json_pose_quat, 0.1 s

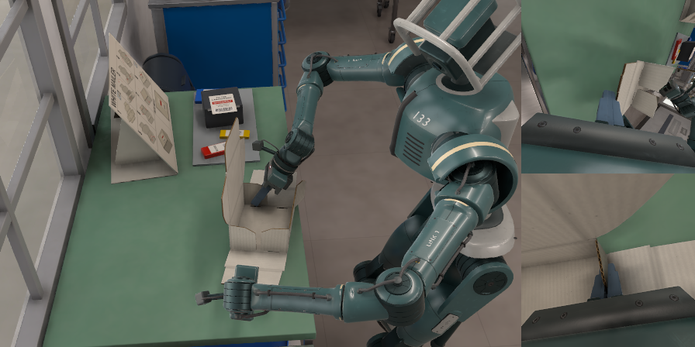R 489 -100 870, 57 10 -81, -10 -98 -20, 2. L 520 258 920, -7 -68 -73, -16 -71 68, 0. Base. Camera 500 1213 2044, -1 -77 -64, -100 5 -3
{"right": {"position": [0.489, -0.100, 0.870], "rotation": [0.079, -0.949, 0.078, -0.295], "gripper": 0.002}, "left": {"position": [0.520, 0.258, 0.920], "rotation": [0.367, 0.926, -0.088, -0.001], "gripper": 0.000}, "base": [0.000, 0.000, 0.000]}

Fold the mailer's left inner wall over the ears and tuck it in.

{"right": {"position": [0.488, -0.097, 0.864], "rotation": [0.031, -0.957, 0.070, -0.281], "gripper": 0.000}, "left": {"position": [0.521, 0.246, 0.926], "rotation": [0.369, 0.925, -0.095, 0.016]}}
